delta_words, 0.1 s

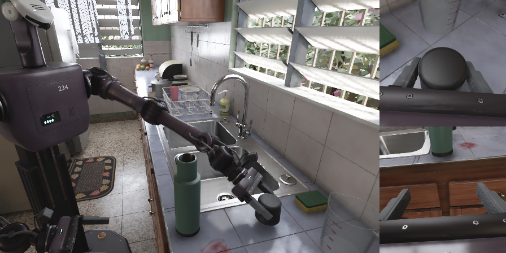R -246 537 459, 94 25 24, 25 0 -97, 110. L 247 500 534, 70 53 -48, -57 0 -82, 71. Camera 569, 0 40 92, 100 0 0

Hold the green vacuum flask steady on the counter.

R left 1 up 26 away 1 tipaway 0 L up 26 away 1 close 10
